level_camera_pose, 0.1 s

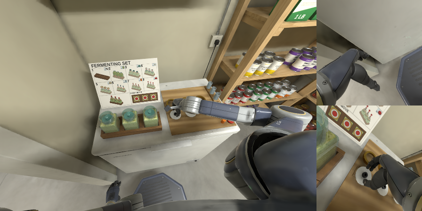R 113 577 404, 0 100 0, -16 0 99, 35, tips 15 22 124, 24 72 125, 6 72 126, -10 40 66, -22 39 60. L -264 962 1, 0 100 0, 24 0 -97, 96, tips 15 12 123, 21 -106 124, 4 -106 125, -13 -107 122, -28 -104 102. Base. Head -14 52. Camera 1483, 0 79 62, 100 0 0
R528644351500600500484500599035t500500500i500500500m500500500r500500500l500500500 L434741250500600500524500403096t500500500i500500500m500500500r500500500l500500500 B500500500 E500500

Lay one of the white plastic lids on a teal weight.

R528648351500600500484500599035t500501500
